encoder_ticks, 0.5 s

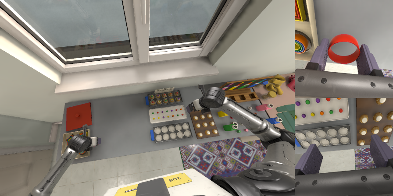R joints 1 60 -19 133 57 -98 46, 320 -340 236, 0 0 -100, 0 -100 0, 94. L joints -18 52 -22 118 37 -78 33, 260 354 68, 0 0 -100, -6 -100 0, 55. Torso joints 496. Head -12 69. Camera 215 -11 839, 35 -7 -93, -20 -98 0
2064,2732,1829,3557,2692,930,2567,94,1848,2636,1802,3390,2466,1165,2418,55,496,1916,2830

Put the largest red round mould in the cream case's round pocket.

2064,2732,1829,3557,2692,930,2568,94,1698,2767,1905,3313,2577,1352,2334,54,496,1915,2830
